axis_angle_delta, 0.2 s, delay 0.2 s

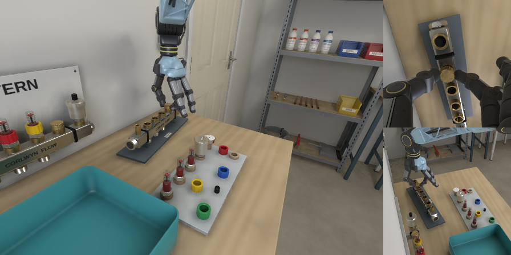R 876 -164 102, 0 0 -100, -100 -2 0, 23, tips 0 -24 176, 30 95 176, 0 22 178, -30 102 174. Camera 383 385 378, 50 -74 -45, -80 -59 7

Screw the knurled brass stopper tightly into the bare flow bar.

position: 0.0 -0.1 0.2; rotation: -0.19 -0.25 0.95 0.4; gripper: 2.9; thumb: 0.0 -0.4 0.0; index: 0.0 0.4 -0.2; middle: 0.0 0.4 -0.1; ring: 0.0 0.4 -0.3
